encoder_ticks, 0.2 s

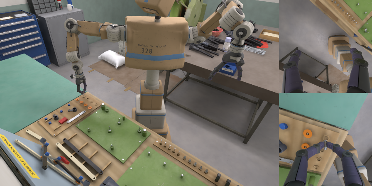R joints 69 109 -123 114 -37 -13 -69, 75 -549 49, 1 0 -100, -91 41 -1, 2, tips 0 -10 146, 0 9 146. L joints 142 14 -147 71 -74 59 -141, 445 308 434, 0 0 -100, 0 -100 0, 126, tips 0 75 146, 0 -74 147. Torso joints 597. Base. Camera 1176 -151 900, -79 3 -61, 2 100 3
2836,3289,645,3350,1630,1899,1261,2,0,-10,146,0,9,146,3661,2208,378,2856,1211,2715,449,126,0,75,146,0,-74,147,597,0,0,2048

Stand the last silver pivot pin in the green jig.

2831,3317,752,3423,1524,1909,1321,0,0,0,141,0,-7,139,3661,2208,377,2855,1211,2715,448,126,0,75,146,0,-74,147,597,0,0,2048
